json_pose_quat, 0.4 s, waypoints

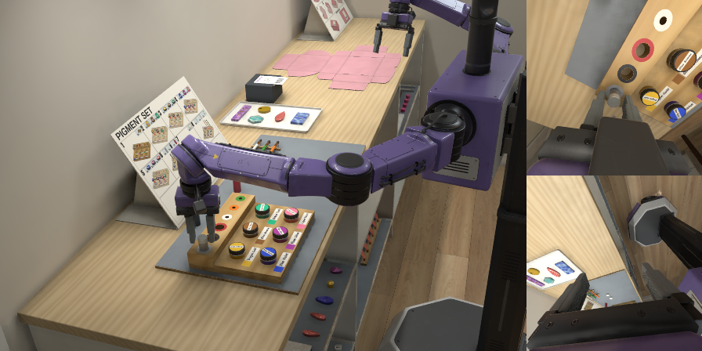R 401 -393 236, 2 39 -92, -100 6 0, 94. L 514 596 90, 1 1 -100, -88 -48 -1, 34. Base. Camera -207 1497 885, 45 -75 -49, -87 -49 -6
{"right": {"position": [0.401, -0.393, 0.236], "rotation": [0.144, -0.672, 0.714, 0.135], "gripper": 0.094}, "left": {"position": [0.514, 0.596, 0.090], "rotation": [0.007, -0.861, 0.509, 0.001], "gripper": 0.034}, "base": [0.000, 0.000, 0.000]}

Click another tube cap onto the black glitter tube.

{"left": {"position": [0.518, 0.543, 0.137]}}
